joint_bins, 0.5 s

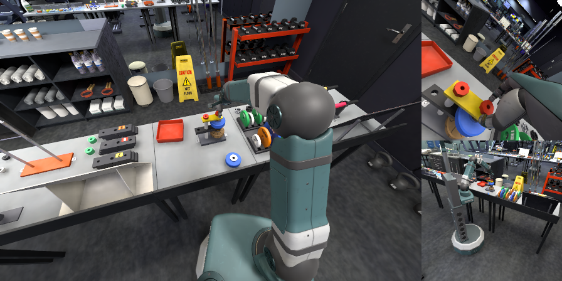R joints -24 28 96 18 0, 621 266 987, 0 0 -100, 91 41 0, 20, tips 15 23 125, 15 71 125, 7 44 74. Torso joints 599. Base. Head 11 53. Camera 13 188 1543, 60 12 -79, 19 -98 0

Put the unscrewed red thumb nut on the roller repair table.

128 128 128 127 128 2 129 135 127 129 121 126 128 127 127 128 128 128 128 128 128
